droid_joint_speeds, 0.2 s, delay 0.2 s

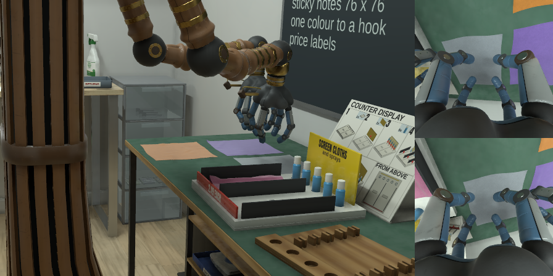R joints -8 23 -30 74 18 -87 1, 627 100 133, 2 16 -99, 80 59 12, 64, tips 0 -42 179, 42 0 179, 0 42 179, -42 0 179. L joints -3 16 11 82 7 -100 -60, 648 246 133, -3 -17 -98, -60 79 -12, 65, tips 0 42 179, 43 0 179, 0 -42 179, -42 0 179. Torso joints 643. Base. Camera -239 -1584 548, 35 91 -23, 94 -35 4

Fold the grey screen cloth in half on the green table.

[-0.09, 0.31, 0.02, -0.58, 0.15, 0.25, -0.32, 0.67, 0.000, 0.000, 0.000, 0.000, 0.000, 0.000, 0.000, 0.000, 0.000, 0.000, 0.000, 0.000, 0.02, 0.21, 0.02, -0.37, -0.06, 0.17, 0.15, 0.67, 0.000, 0.000, 0.000, 0.000, 0.000, 0.000, 0.000, 0.000, 0.000, 0.000, 0.000, 0.000, 0.000, 0.000, 0.000, 0.00]
